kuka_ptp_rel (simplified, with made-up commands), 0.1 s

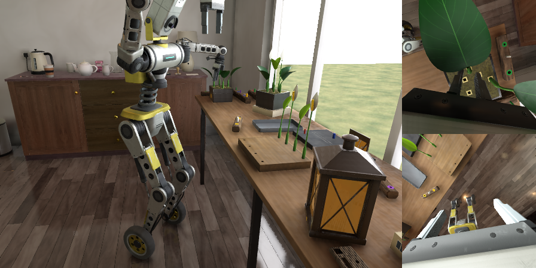R joints 154 21 -132 67 -35 105 -149, 429 -184 1303, 0 0 -100, 0 -100 0, 110. L joints 82 125 -90 85 88 -94 147, 56 673 960, -22 -2 -98, -12 99 1, 26. Torso joints 418. Base. Camera 918 -1219 1315, -43 83 -35, 89 46 1

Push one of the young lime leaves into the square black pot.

R: PTP_REL {A1 0.04, A2 0.07, A3 -0.01, A4 0.08, A5 -0.01, A6 -0.02, A7 0.00}
L: PTP_REL {A1 -0.01, A2 0.81, A3 3.17, A4 1.42, A5 0.50, A6 -0.99, A7 -0.43}
